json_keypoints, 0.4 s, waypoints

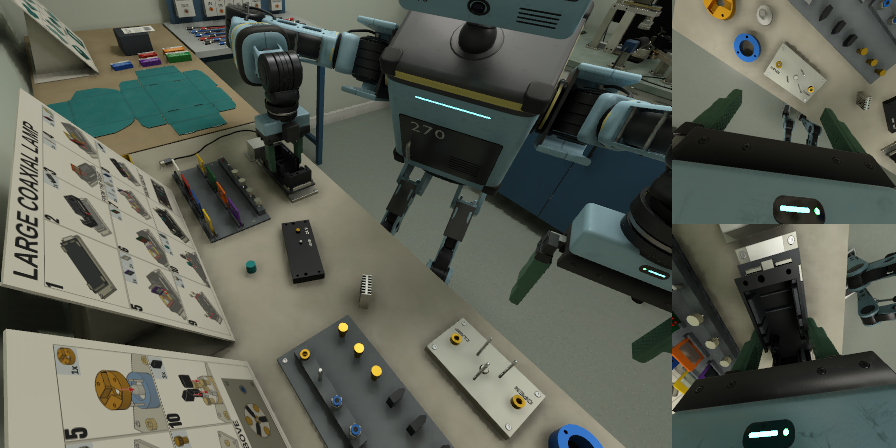R 399 -297 898, 1 0 -100, -92 39 -1, 58. L 617 274 1049, 0 0 -100, 0 -100 0, 110. Base. Camera 912 132 1349, -63 -34 -70, -52 85 6
{"right": {"points": [398.2, -296.6, 1018.2, 434.8, -311.9, 898.5, 363.5, -281.4, 897.9]}, "left": {"points": [617.1, 273.1, 1168.7, 617.4, 208.6, 1048.5, 617.2, 338.6, 1049.0]}, "base": [0.0, 0.0, 0.000]}

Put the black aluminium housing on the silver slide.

{"right": {"points": [397.9, -296.6, 1017.0, 442.8, -315.4, 897.3, 354.9, -277.9, 896.6]}, "left": {"points": [617.2, 272.9, 1168.7, 617.5, 208.4, 1048.5, 617.3, 338.4, 1049.0]}, "base": [-0.1, -0.1, 0.000]}
